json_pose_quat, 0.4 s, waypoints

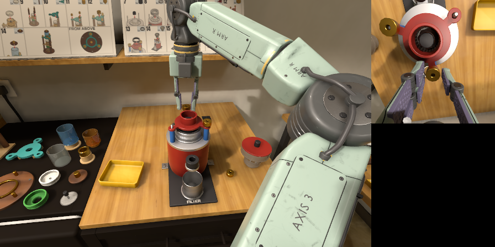R 728 -12 210, 0 0 -100, 10 99 0, 30. Base. Head -1 35. Camera 244 -2 476, 82 -1 -57, -2 -100 0
{"arm": {"position": [0.728, -0.012, 0.210], "rotation": [0.002, -0.051, -0.999, 0.001], "gripper": 0.030}, "base": [0.000, 0.000, 0.000], "head": [-0.018, 0.612]}

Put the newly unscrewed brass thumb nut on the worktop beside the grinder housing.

{"arm": {"position": [0.728, -0.013, 0.210], "rotation": [0.002, -0.120, -0.993, 0.001], "gripper": 0.014}, "head": [-0.020, 0.611]}
